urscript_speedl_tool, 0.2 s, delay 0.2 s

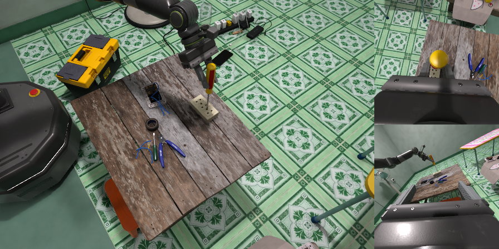R -389 521 41, 75 7 66, 60 34 -72, 110. L 70 558 509, 39 80 -45, -75 0 -66, 27. Camera 1080, 0 85 53, 100 0 0

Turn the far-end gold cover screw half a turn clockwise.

speedl(in_tool([0.000, 0.000, 0.000, 0.00, 0.00, 0.00]), a=5) # right
rq_move(0) # right
speedl(in_tool([-0.001, 0.006, 0.003, 0.68, 0.01, -0.97]), a=5) # left
rq_move(255) # left
